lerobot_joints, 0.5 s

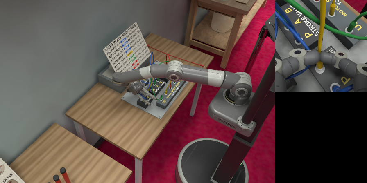R joints -26 79 -8 42 -61 127 -163, 621 121 934, -45 -60 -66, -79 61 -1, 0, tips 0 -14 160, 30 99 174, 0 6 162, -30 98 174. Torso joints 860. Base. Camera -71 1207 2344, 39 -55 -74, -81 -59 0
{"j1.pos": -25.5, "j2.pos": 78.8, "j3.pos": -7.8, "j4.pos": 42.1, "j5.pos": -61.2, "j6.pos": 127.1, "j7.pos": -163.2, "grip.pos": 0, "thumb_x.pos": 0.0, "thumb_y.pos": -13.8, "thumb_z.pos": 159.8, "index_x.pos": 30.3, "index_y.pos": 99.0, "index_z.pos": 174.2, "middle_x.pos": 0.0, "middle_y.pos": 6.0, "middle_z.pos": 161.9, "ring_x.pos": -30.3, "ring_y.pos": 98.5, "ring_z.pos": 174.3, "t1.pos": 860.1, "forward.pos": 0.0, "left.pos": 0.0, "turn_left.pos": 0.0}

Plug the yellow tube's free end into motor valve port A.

{"j1.pos": -26.1, "j2.pos": 83.7, "j3.pos": -9.9, "j4.pos": 33.0, "j5.pos": -64.0, "j6.pos": 134.7, "j7.pos": -169.8, "grip.pos": 0, "thumb_x.pos": 0.0, "thumb_y.pos": 0.0, "thumb_z.pos": 150.8, "index_x.pos": 30.3, "index_y.pos": 104.5, "index_z.pos": 171.1, "middle_x.pos": 0.0, "middle_y.pos": -15.4, "middle_z.pos": 147.3, "ring_x.pos": -30.3, "ring_y.pos": 104.8, "ring_z.pos": 170.7, "t1.pos": 859.3, "forward.pos": 0.2, "left.pos": 0.0, "turn_left.pos": 0.1}
